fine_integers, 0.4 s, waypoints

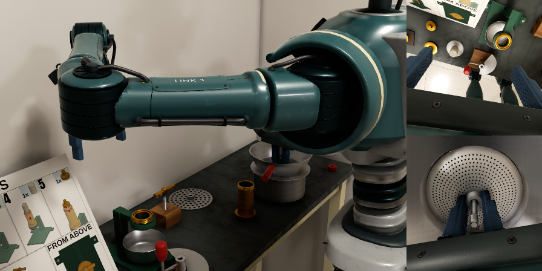R 341 -329 85, 0 0 -100, 98 -17 0, 20. L 486 238 323, 0 0 -100, 0 -100 0, 110. Base. Camera -181 873 680, 51 -78 -36, -84 -55 -1
34103,-32895,8453,-24060,-20179,1,1995,48583,23824,32254,31414,21,-5,11000,0,0,0

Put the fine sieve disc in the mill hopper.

34110,-32894,8453,-24057,-20174,16,3195,48591,23817,32279,31416,18,-9,11000,-12,-11,-1
